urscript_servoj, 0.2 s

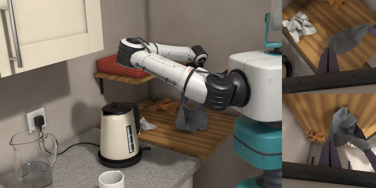R joints 33 9 -33 124 19 -94 18, 514 -15 166, 66 39 -64, -51 86 0, 2. L joints 114 41 -107 126 -104 76 87, 465 141 170, 47 0 -88, 0 -100 0, 2. Torso joints 403. Base. Camera -736 741 672, 90 -30 -33, -33 -94 -4
servoj([0.5730, 0.1647, -0.5836, 2.1694, 0.3374, -1.6487, 0.3118]) # right
rq_move(251) # right
servoj([1.9837, 0.7134, -1.8672, 2.1927, -1.8209, 1.3245, 1.5231]) # left
rq_move(251) # left
set_torso([0.403])
set_base([0.000, 0.000, 0.0000])

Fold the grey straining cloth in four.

servoj([0.6160, 0.1716, -0.5310, 2.1945, 0.3939, -1.6868, 0.2977]) # right
rq_move(248) # right
servoj([2.0376, 0.6697, -1.8082, 2.1871, -1.7091, 1.4084, 1.6071]) # left
rq_move(247) # left
set_base([0.000, 0.000, -0.0004])
